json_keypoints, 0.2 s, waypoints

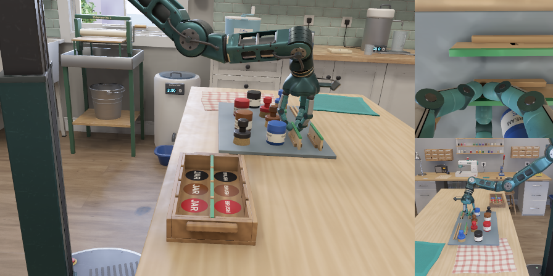R 583 -234 925, 0 0 -100, -76 -65 0, 6, tips 0 -11 153, 7 4 153, -14 8 153. Base. Camera 36 -1094 1251, 30 89 -35, 95 -30 4
{"arm": {"points": [582.9, -234.3, 1045.1, 592.9, -225.9, 925.1, 573.0, -243.0, 925.1], "thumb": [0.0, -10.7, 152.6], "index": [6.7, 3.8, 153.3], "middle": [-13.8, 8.0, 152.6]}, "base": [0.0, 0.0, 0.000]}

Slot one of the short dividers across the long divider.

{"arm": {"points": [582.8, -234.2, 1045.2, 590.4, -227.9, 925.2, 575.3, -240.9, 925.2], "thumb": [0.0, 5.4, 144.6], "index": [-11.3, -6.1, 139.3], "middle": [6.2, -3.0, 140.6]}}
